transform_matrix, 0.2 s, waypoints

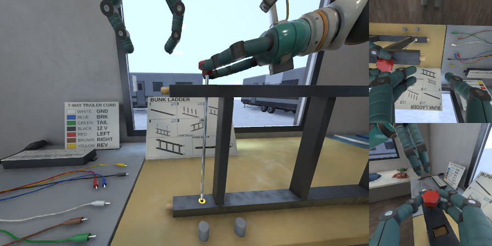R 458 -49 342, 19 94 -27, 98 -20 0, 24, tips 0 -22 145, 12 22 146, -12 17 146. L 452 64 380, 24 0 -97, -6 100 -2, 56, tips 0 37 146, 12 -35 146, -12 -36 146. Base. Head 0 14. Camera 201 0 295, 97 0 -24, 0 -100 0
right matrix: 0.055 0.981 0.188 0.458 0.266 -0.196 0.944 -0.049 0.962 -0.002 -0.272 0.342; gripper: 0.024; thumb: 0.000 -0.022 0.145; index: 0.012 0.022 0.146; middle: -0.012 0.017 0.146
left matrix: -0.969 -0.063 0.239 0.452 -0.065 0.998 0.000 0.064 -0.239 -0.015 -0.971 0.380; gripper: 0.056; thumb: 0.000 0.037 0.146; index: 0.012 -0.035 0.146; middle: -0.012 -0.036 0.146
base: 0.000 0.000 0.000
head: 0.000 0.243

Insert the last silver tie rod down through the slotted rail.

right matrix: 0.060 0.980 0.191 0.458 0.261 -0.200 0.944 -0.049 0.963 -0.007 -0.268 0.338; gripper: 0.009; thumb: 0.000 0.010 0.129; index: 0.012 -0.005 0.134; middle: -0.012 -0.009 0.133
left gripper: 0.057; thumb: 0.000 0.038 0.146; index: 0.012 -0.037 0.146
head: -0.002 0.246
